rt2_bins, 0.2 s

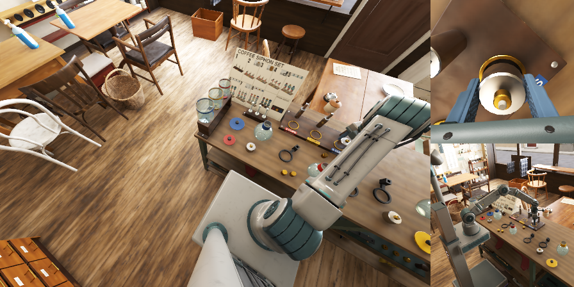R 658 -241 816, 0 -1 -100, -70 -71 1, 50. Base. Camera -23 183 1521, 39 23 -89, 52 -86 0

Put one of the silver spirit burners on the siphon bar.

0 128 128 119 128 128 128 161 128 128 128
